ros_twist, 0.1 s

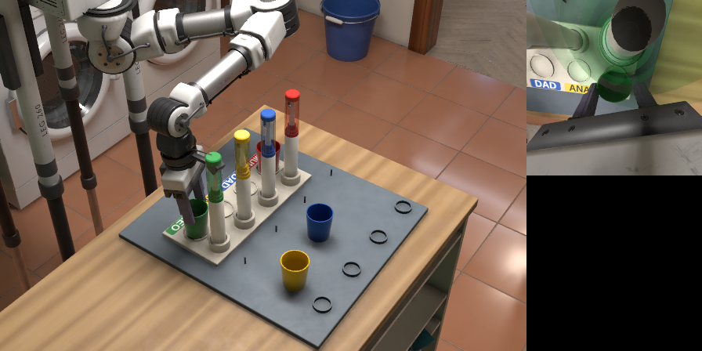R 579 -147 95, 14 5 -99, 33 -94 0, 55. Base. Camera 1347 -955 1151, -45 61 -66, 81 59 -1

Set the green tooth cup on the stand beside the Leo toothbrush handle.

twist: {linear: {x: 0.003, y: 0.001, z: -0.009}, angular: {x: 0.00, y: 0.00, z: 0.00}}
gripper: {position: 0.052}
cmd_vel: {linear: {x: 0.000, y: 0.000}, angular: {z: 0.00}}
